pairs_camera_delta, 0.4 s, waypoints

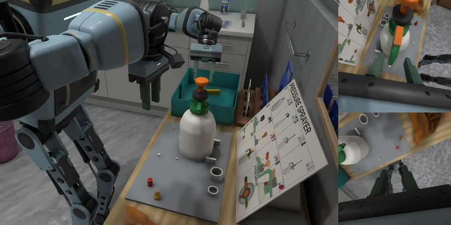R -47 -30 670, -1 84 54, -48 47 -74, 34. L 121 -121 931, -13 99 -11, -98 -11 14, 44. Base. Camera 651, 1 -84 -55

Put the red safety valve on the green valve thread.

R: position x=-9 y=+121 z=+67 rotation rx=+0.3 ry=-21.6 rz=-13.8 | L: position x=+0 y=-1 z=+0 rotation rx=+0.0 ry=+0.0 rz=-0.1 | base forward=+0 left=+0 turn_left=+0.0
